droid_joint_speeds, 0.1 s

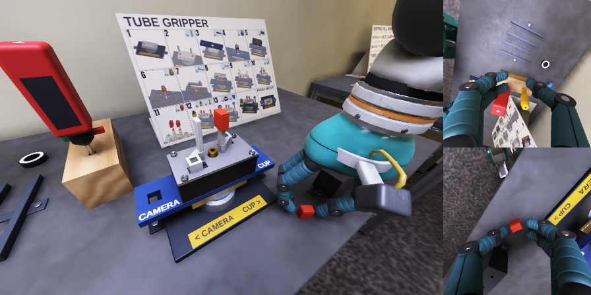R joints 61 55 -67 127 68 -84 13, 324 -132 24, 2 8 -100, 34 94 8, 29, tips 0 -24 145, 12 22 146, -12 23 147. L joints 125 100 -103 124 -66 88 95, 327 332 277, 0 -1 -100, 64 77 -1, 28, tips 0 23 146, 12 -22 147, -12 -22 146. Torso joints 486. Base. Head 0 38. Camera 195 0 236, 79 0 -61, 0 -100 0

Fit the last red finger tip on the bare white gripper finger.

[0.00, 0.00, 0.00, 0.00, 0.00, 0.00, 0.00, 0.77, 0.000, 0.000, 0.000, 0.000, 0.000, 0.000, 0.000, 0.000, 0.000, 0.00, 0.00, 0.00, 0.00, 0.00, 0.00, 0.00, 0.77, 0.000, 0.000, 0.000, 0.000, 0.000, 0.000, 0.000, 0.000, 0.000, 0.000, 0.000, 0.000, 0.00, 0.00, 0.00]
